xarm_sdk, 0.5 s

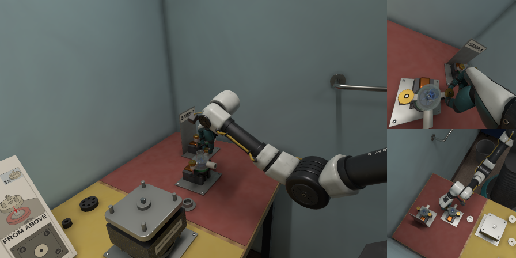R 634 -386 112, 1 0 -100, 85 -52 1, 10, tips 12 29 124, 17 63 126, 7 45 63, -10 41 57, -22 42 52. Base. Camera 232 261 526, 53 -75 -40, -83 -55 -7
arm.set_servo_cartesian([634.0, -385.6, 111.9, 179.6, -0.3, 58.4])
arm.set_gripper_position(86)
arm.move_thumb(12.2, 29.3, 123.8)
arm.move_index(17.2, 63.1, 125.7)
arm.move_middle(6.6, 44.8, 62.6)
arm.move_ring(-9.9, 41.4, 56.6)
arm.move_little(-21.8, 41.6, 51.6)
base.move(0.0, 0.0, 0.0)

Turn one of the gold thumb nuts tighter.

arm.set_servo_cartesian([634.2, -385.3, 112.0, 179.7, -0.3, 58.4])
arm.set_gripper_position(196)
arm.move_thumb(14.4, 21.7, 123.8)
arm.move_index(15.1, 72.2, 124.8)
arm.move_middle(6.6, 43.0, 70.9)
arm.move_ring(-9.9, 40.2, 59.9)
arm.move_little(-21.1, 39.8, 54.7)
